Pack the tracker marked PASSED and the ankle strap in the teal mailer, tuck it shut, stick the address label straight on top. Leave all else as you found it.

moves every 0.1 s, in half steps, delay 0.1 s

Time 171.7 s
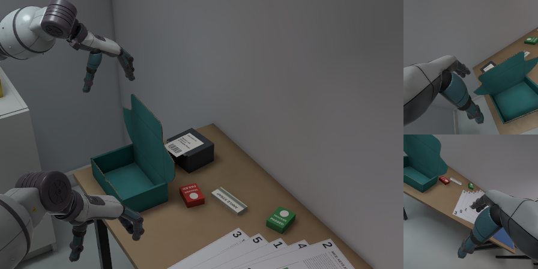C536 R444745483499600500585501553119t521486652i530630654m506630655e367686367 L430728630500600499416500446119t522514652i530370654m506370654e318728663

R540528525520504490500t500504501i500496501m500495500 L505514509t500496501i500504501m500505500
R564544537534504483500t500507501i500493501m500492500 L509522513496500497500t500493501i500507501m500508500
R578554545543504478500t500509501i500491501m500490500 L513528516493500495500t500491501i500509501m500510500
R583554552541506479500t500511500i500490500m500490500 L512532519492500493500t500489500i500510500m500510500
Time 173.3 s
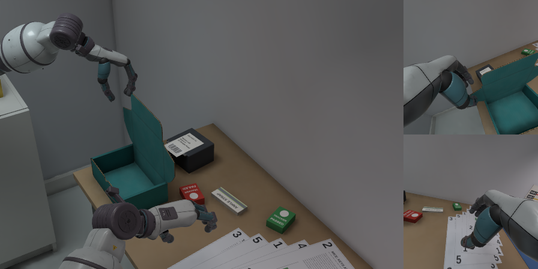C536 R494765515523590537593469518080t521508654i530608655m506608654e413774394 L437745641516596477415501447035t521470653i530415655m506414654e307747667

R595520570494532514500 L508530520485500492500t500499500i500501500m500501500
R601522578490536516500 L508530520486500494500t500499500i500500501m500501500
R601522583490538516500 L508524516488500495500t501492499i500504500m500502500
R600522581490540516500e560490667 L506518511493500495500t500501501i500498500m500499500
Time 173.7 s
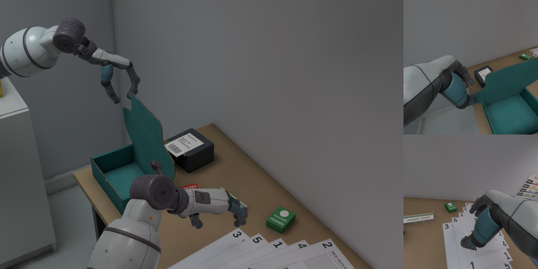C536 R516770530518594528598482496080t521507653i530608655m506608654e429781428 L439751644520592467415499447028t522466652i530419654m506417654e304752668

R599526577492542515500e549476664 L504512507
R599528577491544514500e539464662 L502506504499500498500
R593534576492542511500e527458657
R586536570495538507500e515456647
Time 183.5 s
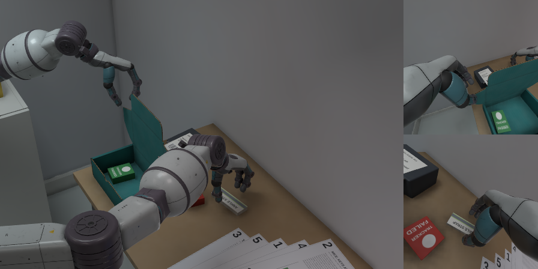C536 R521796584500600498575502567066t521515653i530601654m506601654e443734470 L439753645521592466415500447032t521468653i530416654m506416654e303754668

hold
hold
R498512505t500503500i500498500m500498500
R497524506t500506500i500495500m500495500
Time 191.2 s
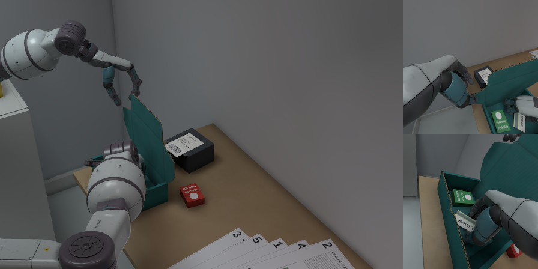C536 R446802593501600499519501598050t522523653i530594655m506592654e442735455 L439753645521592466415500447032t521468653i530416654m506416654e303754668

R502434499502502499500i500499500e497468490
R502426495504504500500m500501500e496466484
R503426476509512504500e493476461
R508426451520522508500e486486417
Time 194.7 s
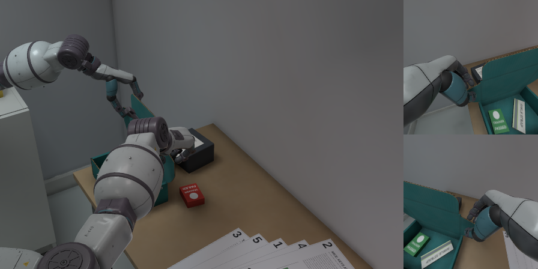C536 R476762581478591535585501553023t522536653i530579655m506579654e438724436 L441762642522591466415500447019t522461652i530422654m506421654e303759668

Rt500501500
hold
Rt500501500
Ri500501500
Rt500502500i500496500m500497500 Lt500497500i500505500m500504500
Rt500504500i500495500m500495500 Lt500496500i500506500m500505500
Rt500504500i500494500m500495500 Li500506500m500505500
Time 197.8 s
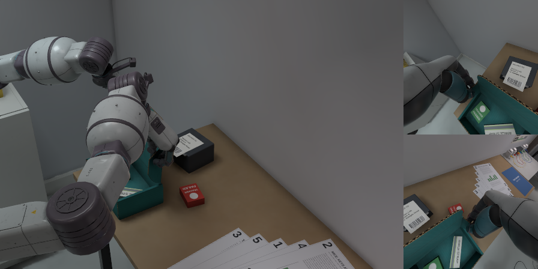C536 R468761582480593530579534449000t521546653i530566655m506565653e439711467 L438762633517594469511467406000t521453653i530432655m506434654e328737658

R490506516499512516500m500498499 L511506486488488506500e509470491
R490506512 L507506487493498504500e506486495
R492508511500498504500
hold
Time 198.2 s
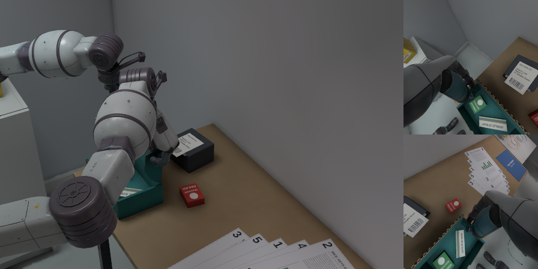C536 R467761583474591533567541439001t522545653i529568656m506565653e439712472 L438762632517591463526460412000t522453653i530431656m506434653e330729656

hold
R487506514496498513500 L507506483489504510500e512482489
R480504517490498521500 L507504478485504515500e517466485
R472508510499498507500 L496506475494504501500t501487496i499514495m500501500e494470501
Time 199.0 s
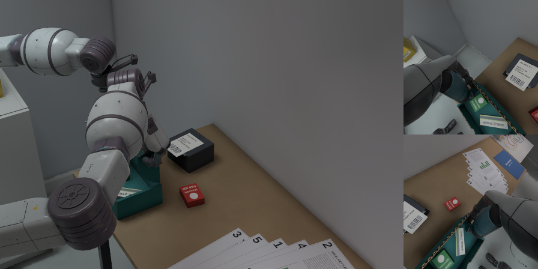C536 R459762581486591538571537440001t524545653i529571656m506563652e440712461 L432763627528591470521464409001t523453653i530429656m506436652e317723662

R439546478536494448500 L451550458530506444500
R441562477536494448500 L454564459531506443500e432568533
R446568483536494448500 L460570462530504444500e446576526
R456568489532494452500e509582478 L470570468525504449500e464570514
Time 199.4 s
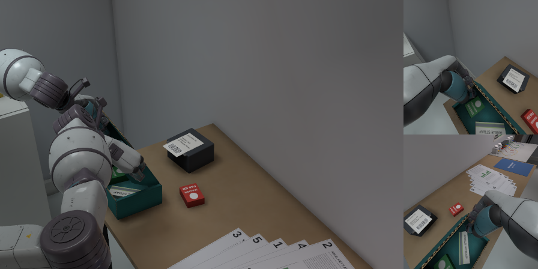C536 R450769575517580557582521447001t525546653i529571656m506563652e439717449 L423769621559580489510480403001t524453653i530429656m506435652e305730668

R465562493528494458500e511608487 L480562474523506457500e475578508
R474550498522496468500e508606494 L488550477518506466500e484586504
R481538503516496478500e503586496 L495540482512504476500e494584497
R488522506508494489500e501550497 L502524486507504487500e496550497
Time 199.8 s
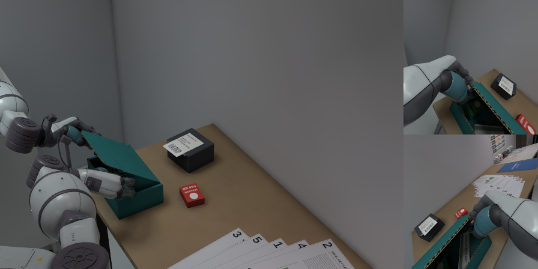C536 R444779572539558571586503449001t525546653i529572657m506563652e441736445 L418779618581558502506496400001t523453653i530428656m506435652e298746670

hold
hold
hold
Rt499506498i500491498 Lt499494498i499508498
Rt500499500i500499500 Lt499500500i500501500
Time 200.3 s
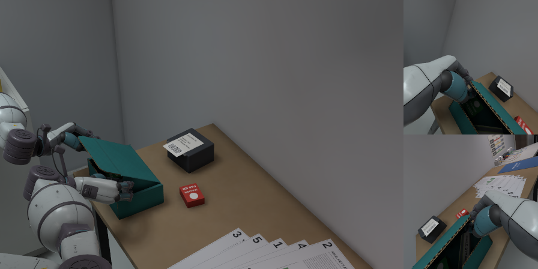C536 R443781572543553573586501450001t525546653i529572657m506563652e441742445 L417782617585552505506499400001t524453653i530428656m506435652e298752670

Ri500500499m500501500 Lt500501500i500499500m500499500
Ri500499499 Lm500499500
Rt499499500m500502500 Lt500501500i500501499m500498500
R499504503500498500500t500498500i500497499m500502500 Lt500502500
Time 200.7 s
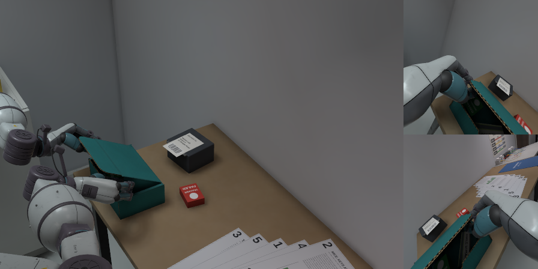C536 R443781572541553574587501451005t525545653i529578657m506563652e441742445 L418782616585553504505499400005t524454653i530423657m506434653e298752670

Rt500495500i500500499m500506501 Lt500505500i500499499m500495500
Rt498492500i500507498m500511501 Lt499509500i500495497m500490501
Rt497492500i501506498m500512502 Lt498508500i499495497m500490501
Rt497495500i501501496m500509501 Lt498504500i499498497m500491502
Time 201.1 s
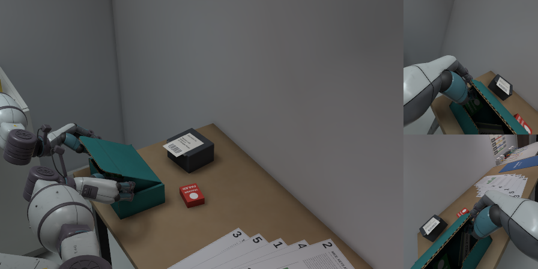C536 R443781572541553574587501451014t524541653i529581657m506570653e441742445 L418782616585553503504499400014t523459653i531420656m506429653e298752670

Rt498499500i502497497m500506501 Lt499501500i499501498m500494501
Ri501495497m500503500 Li500503499m500497501
R501500493i501495499m500501500 L493498504500502500500i500504500m500500501e486508503
R501498479500502500500e494524476 L481492512i500504500m500501500e464520509
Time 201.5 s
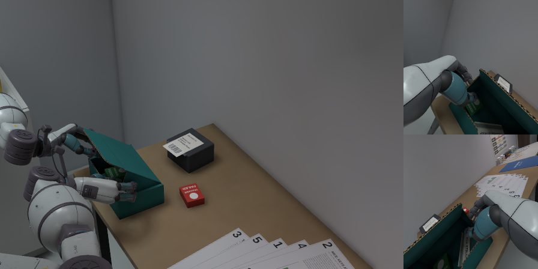C536 R443781572541553574587501451024t521536653i530582653m506580654e441742444 L418782616585553503504499400024t522463653i530417653m506419655e297753670

R497490468499502498500i500496500e491540464 L469486514501502502500i500504500e457518509
R491484464498500496500i499499501e491538464 L462480509505502502500i500501501e463502506
R485478467499500494500i499500502e492522471 L465478502e471490508
R485482472i499501502 L470482500
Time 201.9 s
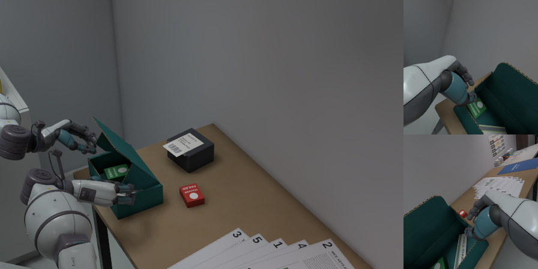C536 R442779567542553574587500451022t521536653i530578653m506580654e440748438 L412779618584554502502501400022t522463653i530421654m506420655e291755671

R489488483 L479488499
R496494493 L491494500
hold
hold
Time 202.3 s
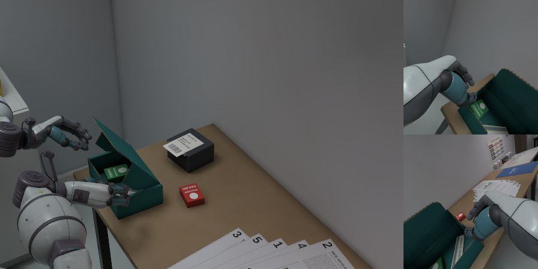C536 R440776563543552573587498451023t521536653i529579655m506580654e439749435 L408776618584554503502501400022t522463653i530421654m506420654e287753672

hold
hold
hold
L499500498
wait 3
R499484503491496500500t500499500i500501500m500501500 L510490520496506505500t500505500i500495500m500496500
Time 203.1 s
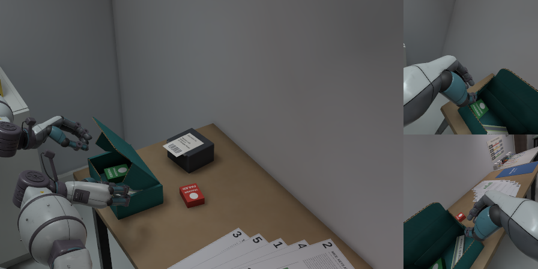C536 R440776563543553573587498451023t521536653i529579655m506580654e439749435 L408776618584554503502501400022t522463653i530421654m506420654e287753672

R502466504483492498500 L520480539491512509500t500508500i500492500m500493500
R504444500473490496500e502444499 L528464562489518513500t500511500i500489500m500490500e438458512
R511430494466490495500e502430499 L534456575485522515500t500511500i500489500m500489500e433452510
R511418494461486495500e499424498 L546450575482526514500t500511500i500489500m500489500e446458505
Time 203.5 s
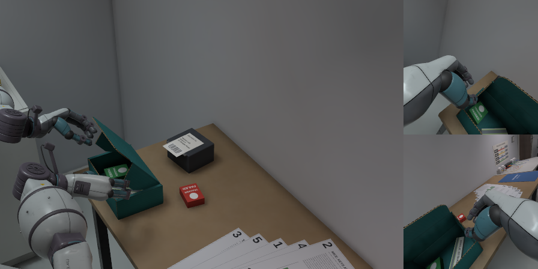C536 R440770563541560569589491455024t521536653i529580655m506581654e439742435 L412773625581559494495496400036t522470653i530413654m506414654e280749674

R506418499459484494500e495424498 L558458565481530515500t500511500i500490500m500490500e475470504
R501418506460480492500e493426508 L569466546478534514500e504480500
R492420515460478489500e492430515 L576478526475536513500e524482499
R481428528465474484500e498440526 L583490504472538512500
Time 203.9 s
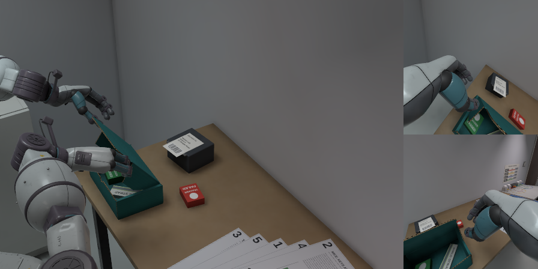C536 R441754562537576553593475471025t521535653i529580655m506581654e438726436 L423765637570564469475480405062t521483653i530401654m506401655e275742674

R471438540468470483500e497442533 L590502487471540513500
R465456550472468481500 L592518468470540516500
R462472558476468479500 L589530454468540517500
R462490565481466476500e502476546 L582540442467540519500
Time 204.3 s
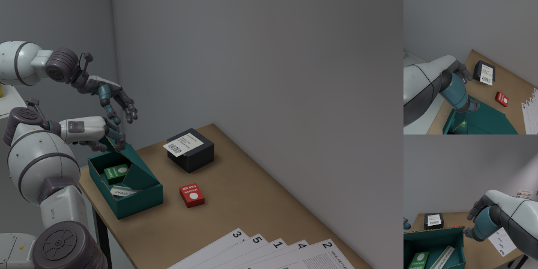C536 R435741569537583541591460499025t521535653i529580655m506581654e438714443 L440765634549561438453458422064t521484653i530400654m506400655e290741672

R461502568483466475500e502480546 L577544435468538521500
R463512564485468476500e502488544 L563550431471536522500
R469514559486470478500e501490538 L549548434474532520500
R476512546489476483500 L532544445479526515500
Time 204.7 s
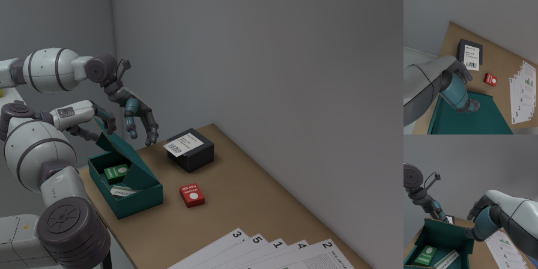C536 R428740583543582538580446527025t521535653i529580655m506581654e438709454 L455774619519548415444434450064t521484653i530400654m506400655e315748664

R483506532492484488500 L517532460484518513500
R490502516495492494500 L507518478492508506500
R497498506 L501504493498502501500
hold
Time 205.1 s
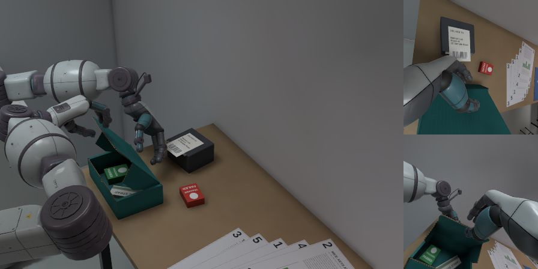C536 R424742591546581537570441541025t521535653i529580655m506581654e438707460 L459781610502538408444424467064t521484653i530400654m506400655e328754657

hold
R508512503t500502500i500498500m500499500 L498504496
R514524506t500503499i500498499 L496508493
R518530509t501507499i500495499m500498500 L494510492499500503500
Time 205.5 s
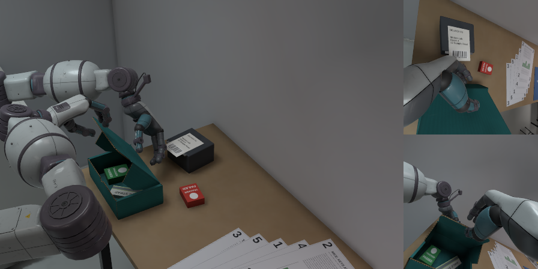C536 R425742591546581537570441541024t521536653i529580655m506581654e438708460 L459781610502539408444424467064t521484653i530400654m506400655e328754657

R518526509t500501500i500499500e502512504 L492508493
R516524510t500502500i500498500 L493506495
R513520507t499497500i500502500 L495506496
R507514505
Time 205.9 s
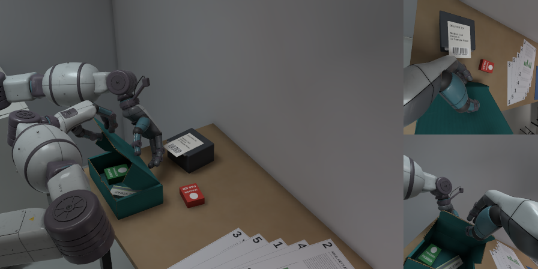C536 R428748593546581537570441541018t522540653i529577654m506579654e439711460 L457783608502538408445423467064t521484653i530400654m506400655e327755658

Rt500498500 L499502498
R500500500
hold
hold
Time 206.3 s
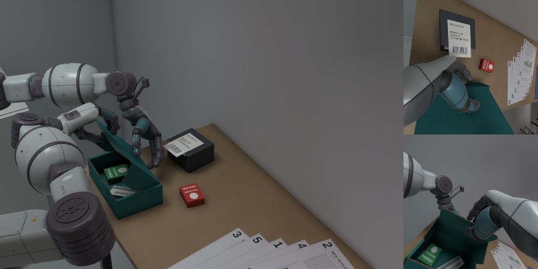C536 R429750593546581537570441541021t521538653i529578654m506579654e440713460 L457783608502538408445423467064t522485653i530400654m506400655e326755658

hold
Lt499499501
Rt500502500i500498500m500497500
Rt500504500i500496500m500496500
Rm500495500 Lt498499500
Rt500503500i500496500m500495500
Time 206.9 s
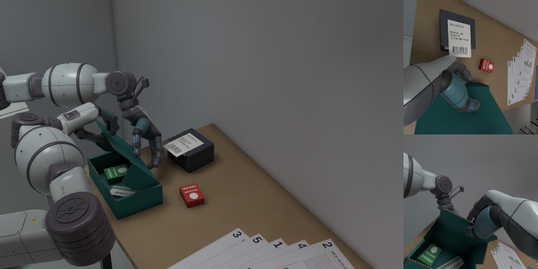C536 R429750593546581537570441541015t522540653i529576654m506576654e440713460 L457783608502538408445423467064t522484654i530400654m506400655e326755658

Rt500503500i500496500m500495500
Ri500496500m500495500
Rt500503500i500496500m500495500 L500500500500500500500t498500499
Rt500503500i500496500m500495500
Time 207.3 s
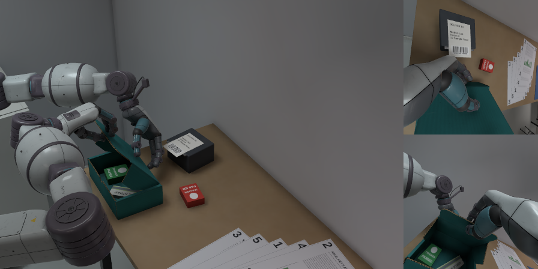C536 R429750593546581537570441541007t522543653i529571654m506570654e440713460 L457783608502538408445423467064t522484654i530400654m506400655e326755658

Rt500503500i500496500m500496500
Rt499503500i500496500
Rt500502499i500498499
Rt501512496i500493497m500496497
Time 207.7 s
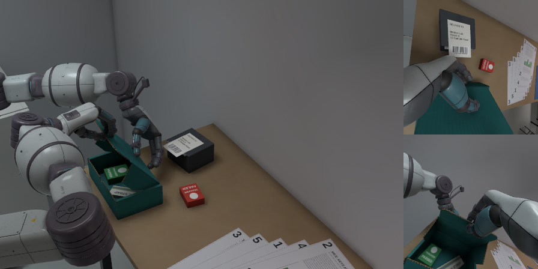C536 R429749593546581537570441541001t522545653i529567655m506566655e440713460 L457783608502538408445423467064t521484653i530400654m506400655e326755658

Rt502521492i500488495m500493496
Rt503524491i500487494m500492496
R497502499504500491500i499486494m501491496
R494506497511500478500
R490514494520500465500e506524515 Lt501500500
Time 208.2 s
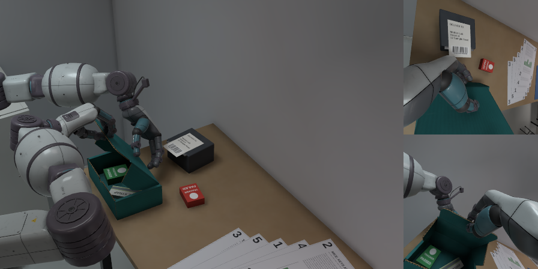C536 R429750593550578539567437540000t522548652i529566654m506565654e440713461 L457783608502538408445423467064t520484653i530400654m506400655e326755658

R486520491527500452500e509534527
R484528490532500445500e510548537 Le500500500
R481534490534500444500e510558545
R482538491532500445500e507572548
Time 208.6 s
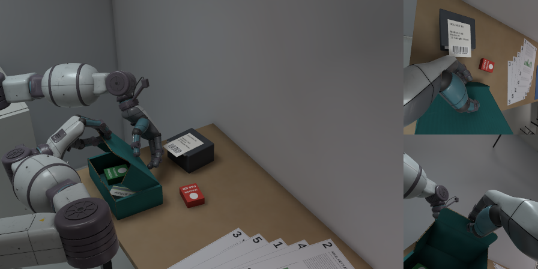C536 R427752592572547552540412524000t522549652i529567654m507566655e441720465 L457783608502538408445423467064t521484653i530400654m506400655e326755658

R483542493530500449500e509596534
R487544493527500457500e505610518
R492548493522500464500e500602509
R499548498517500471500t502519492i500483492m500489494e496588502
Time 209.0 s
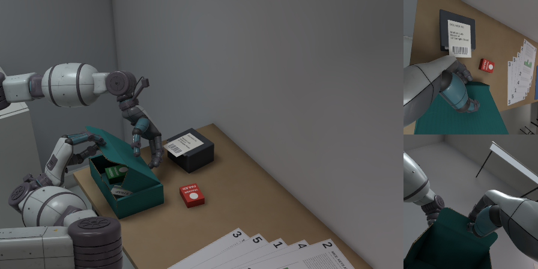C536 R424758590581509558508400505000t522550652i529568654m507567655e443739472 L457783608502538408445423467065t521484653i530400654m506398655e326755658

R504548503512500480500e495580496
R510544506507500487500e494568492
R515542508503500494500t503519493i501482493m501489495e494554489 Lm498506499
R517532507503500496500e496536493 Lm497508499
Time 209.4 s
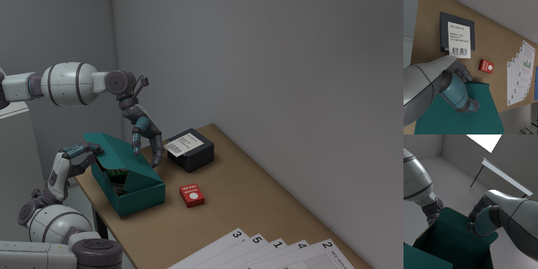C536 R422765590581494558495400497000t521551651i528569654m506568655e442755471 L457782608503539408444424466067t521484653i530400654m508394655e326755658

R514518506e498518496 Lm497510499
Rt502521491i499485494 L495506496
Lm498509499
R506506503
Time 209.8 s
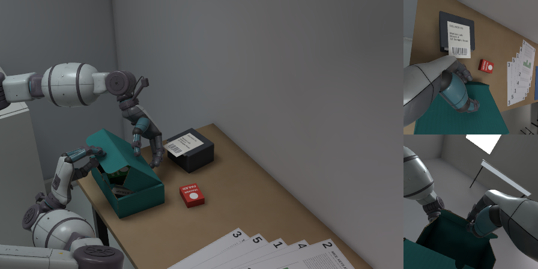C536 R424767590581492558493400496000t522549652i530567654m506568655e441759471 L457783608502539408444424467065t521484653i530400654m506397654e326755658

Lm498509499
R506510503t501512496i500493498m500495498 L496504497500500500500
R505516504497500504500t501500500i501500500m500499500e495520496 L494502497503500496500
R503524505495500507500t500499500i500501500m500501500e494532489 L491502496503500494500m499509499
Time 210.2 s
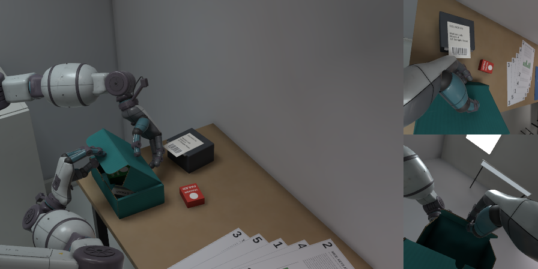C536 R424768590581492558493400496000t522548652i530567654m506568655e441760471 L457783608503539408443425466064t521484653i530400654m505399654e326755658

R503528501492500511500e493532486 L493502495503500494500
R502528499491500514500t500501499i499500499m500500499e492532484 L495502494504500495500
R503528501492500515500t500501499i500500499m500498499e493532481 L495502494504502495500
R503530501490500519500t500498499i500503499m500500498e493536477 L493504495505502493500
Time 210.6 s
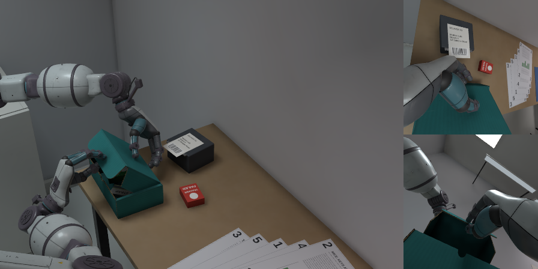C536 R423774590582502558501400501010t522543653i530571654m506576657e440768467 L456783608506543410438431463064t521484653i530400654m505400654e322756660

R502532499487500523500t500494500i500508500m500504498e493532477 L493504495506500490500
R504532498486500525500t500490499i500513500m500507497 L493506495505500488500
R504526498486498525500t500489499i500510501m500505497 L492506493505500488500
R502520499489498522500t500493500 L493504495504500491500
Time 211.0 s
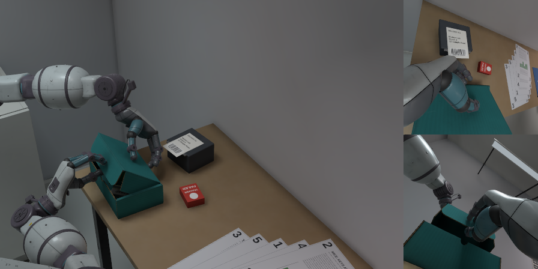C536 R422779590581518557515402509027t521535653i530580654m506584654e439772465 L455784607509546412433438460063t522484653i530400654m505402654e319757661

Rt500500501m499501499 Lm500505500
Rm499499500
R505504502 Lt499500501m501504500
Rm500498501
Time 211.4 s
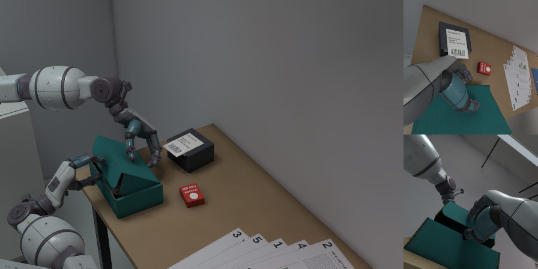C536 R422781590579525556521403513033t521532653i530583655m506587653e438773463 L455784607511548413431441459063t522484653i530400654m505402655e317757662

Rm500497502 Lm500503499
Rm500497502 Lt498500500m500502499
hold
Rm500497501
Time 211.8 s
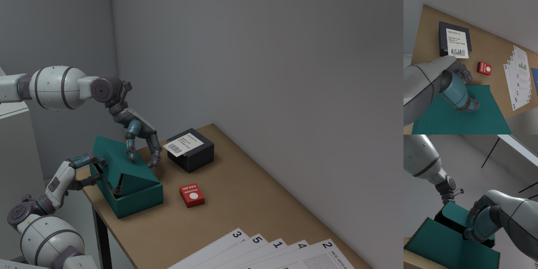C536 R422781590579525556521403513031t522532654i530583655m506585654e438773463 L455784607511547413431440459063t522484654i530400654m506402654e317757662

Lt498501499m500502499
R506502503496502509500 L500502496502500499500m500501500
R510504506487502523500m500498500e504486503 L499504494503502496500
R508506507481502532500e506480499 L497506495503502494500
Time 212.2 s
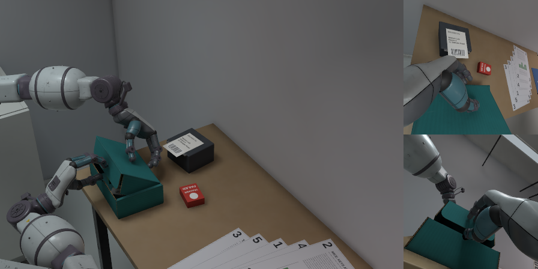C536 R422782590578529555526404515030t522532654i530583655m506582655e438773463 L455784607511548413430441459063t521484653i530400654m506401654e317757662

R501510502481500532500e503486496 L495506494507500487500t499501500m500501500
R495516498485500528500m500501500e501494497 L492508493510500484500
R495520496488500520500m500502500 L492510493510500484500m499500500
R496522497491500514500 L494510492510500484500
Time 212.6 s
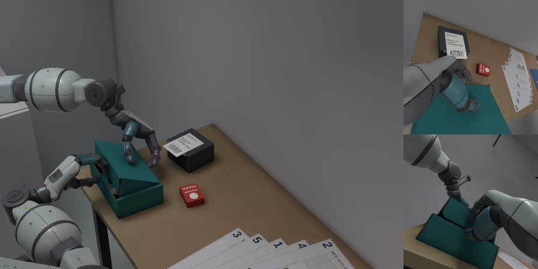C536 R421785590570551550544414525029t522532654i530583655m506581654e439770463 L454785606515552416425451456063t522484653i530400654m506401654e314758664

R496526497494500510500m500503501 L494510492509500482500e478502509
R499526498496500509500i499501500 L492512493510500481500e472506510
R498520496497500506500m500504501 L492512493510500481500t497501500m500501500e475508508
R495508496497500506500m500505501 L492514493510500481500t496502500
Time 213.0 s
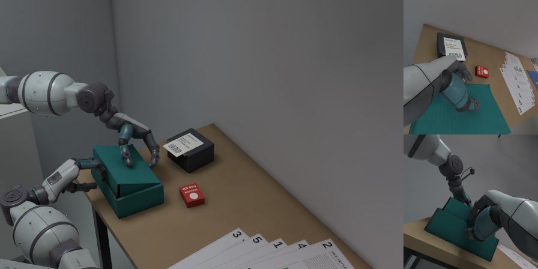C536 R419790588567557548549418529028t522532654i529582654m506580654e439772463 L453785605523555420419466453064t523483653i530400654m505399654e307759666

R490488494494500510500i500502500 L492516493512500480500
R493474495492500515500i500501500m500505501 L492516493512500480500t494502500
R508472503488500520500i501500500e507468501 L493514495511500483500
R522480511487500523500m500501500e508466498 L494510497509500486500
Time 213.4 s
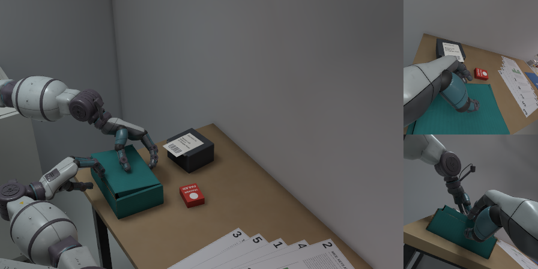C536 R417787588562564546556424532032t522532654i529584654m506585655e439771463 L452787604530558424415480451065t522485653i530400654m505400654e304761667

R525494514487500523500m500498500e505476497 L496508497505500488500m501501500
R523510513490500519500e502488499 L499508498503500492500
R515520508492500515500
R506522503496500509500 Lt496500500
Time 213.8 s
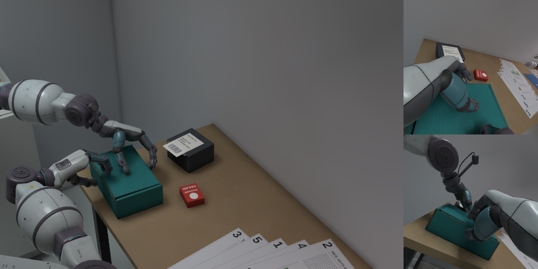C536 R422787590551576539566436538031t522532654i530583654m506584655e440766463 L451788604534558426414487450065t521485653i530400654m506400654e301763667

R503518501
R500514500 Lm499500500
hold
Lt500499500
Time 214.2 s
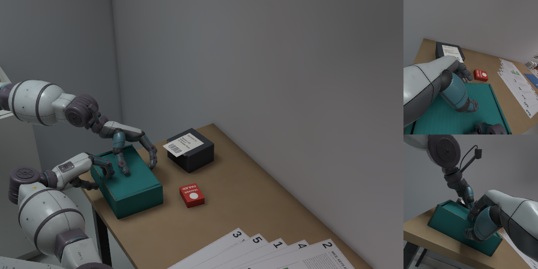C536 R422791590550578538568438539031t522532654i530583654m506584655e440768462 L451788604534558426414488450065t519485653i530400654m506400654e301763667

Lt501499500
hold
Rm500498499 Lt502499500
Lt502499500i500501500
L505488504t502496500i500505500
L508472512502500499500t501493500i500508500
L506464517506504495500t501490500i500510500
L499470523512508492500t500489500i500511500
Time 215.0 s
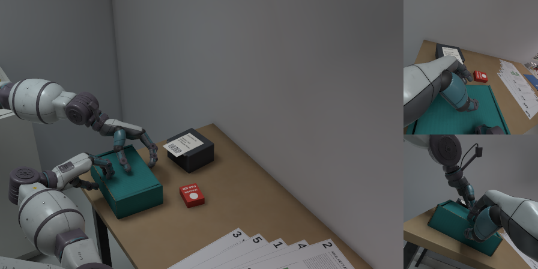C536 R422791590550578538568438539031t522532654i530583654m506584654e440768462 L452785606534559427414489450056t521480653i530406654m505400654e301762668

L486474534526514484500t500490500i500511500
Rm500497500 L474476545537520476500t500490500i500511500e458480515
L469476545548528475500t500490500i500510500e458474515
R500502500 L469480541556536478500t500491500i500505500e470474511
